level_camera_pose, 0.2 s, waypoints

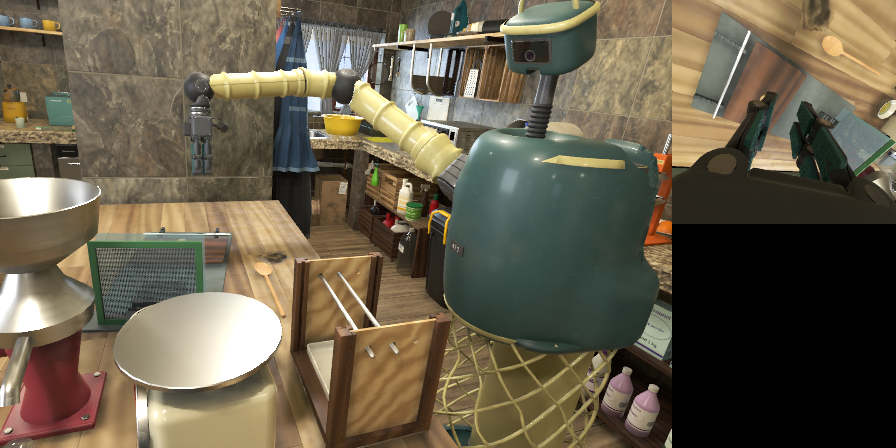R -377 287 1202, 7 97 -23, 42 -24 -88, 30. Base. Camera 557, 3 34 94, 100 -8 0
R406572550507597477542476412030 B500500500

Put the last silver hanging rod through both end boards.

R397574561506597475532474409030
